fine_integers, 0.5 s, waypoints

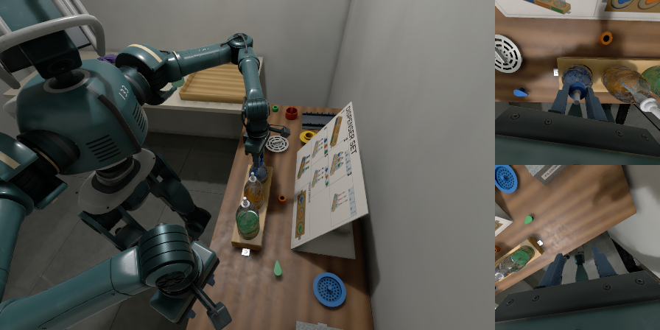R 500 -238 1104, 0 1 -100, -8 -100 -1, 52. L 419 224 979, 1 0 -100, 6 -100 0, 30. Base. Camera 661 -300 1624, -32 57 -76, 90 43 -5
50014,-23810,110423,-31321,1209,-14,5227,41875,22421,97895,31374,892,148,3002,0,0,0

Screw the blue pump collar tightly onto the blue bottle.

49973,-23824,110439,-31320,1210,-23,5227,41685,22421,97922,31203,4066,55,5201,8,27,3
